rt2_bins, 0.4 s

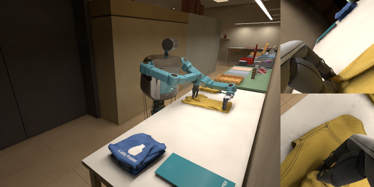R 355 148 837, 13 -40 -91, -27 86 -42, 0, tips 16 40 125, 22 51 126, 3 45 125. L 655 181 829, 17 -38 -91, -38 83 -42, 0, tips 16 -33 124, 22 -47 125, 8 -49 126. Base. Camera 1350 -1041 1413, -81 48 -34, 51 86 -1

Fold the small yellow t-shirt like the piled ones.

0 128 128 128 128 128 128 157 125 89 138 130 162 134 128 153 131 128 128 128 128 128 128 161 126 161 137 129 95 135 126 103 132 128 128 128
